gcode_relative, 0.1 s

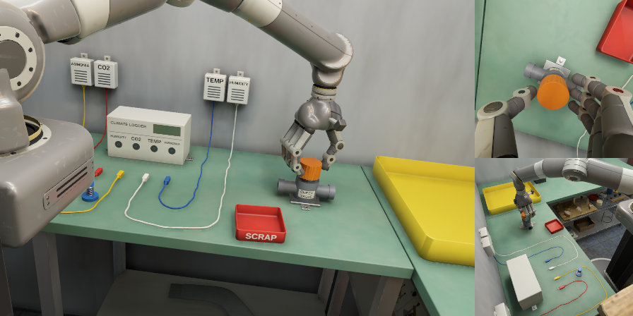R 614 -442 107, 0 -1 -100, -44 90 -1, 64, tips 0 -45 176, 30 41 178, 0 42 178, -30 42 178. Base. Camera -341 -361 507, 91 11 -40, 16 -98 10

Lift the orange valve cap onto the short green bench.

G91 G1 X0.0 Y0.0 Z0.0 A0.0 B0.0 C0.0 S61.0
M100 (thumb) 0.0 1.8 0.0
M100 (index) 0.0 -1.5 -0.1
M100 (middle) 0.0 -2.3 0.0
M100 (ring) 0.0 -1.3 -0.1
